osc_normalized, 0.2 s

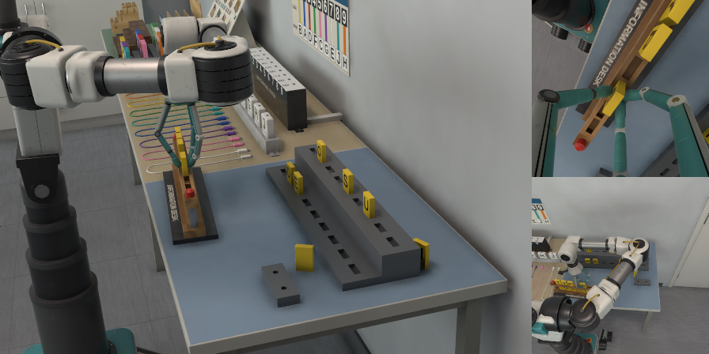R 330 -67 129, -5 -7 -100, 100 -4 -5, 10, tips 0 -19 199, 5 5 199, -8 5 198. Base. Camera 141 -1666 813, 21 89 -42, 97 -25 -6

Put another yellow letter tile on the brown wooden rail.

[0.000, 0.000, 0.000, 0.000, 0.000, 0.000, 0.78, 0.000, -0.034, 0.000, 0.044, 0.021, 0.001, -0.040, 0.025, 0.001, 0.000, 0.000, 0.000]
